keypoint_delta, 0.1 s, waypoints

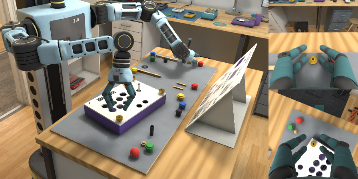R -37 530 771, -4 94 -34, -99 0 12, 35, tips 19 -25 131, 19 26 131, -19 26 131, -19 -25 131. L 350 636 1429, 43 51 74, 86 0 -50, 33, tips 18 24 131, 19 -25 131, -19 -24 131, -19 25 131. Base. Camera 679, 2 52 86, 100 -3 0

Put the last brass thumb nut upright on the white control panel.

R501500501495501499504500498t500500500i500500500m500500500r500500500 L498506495500486508508486504i500501500m500500500r500500500 B500500500
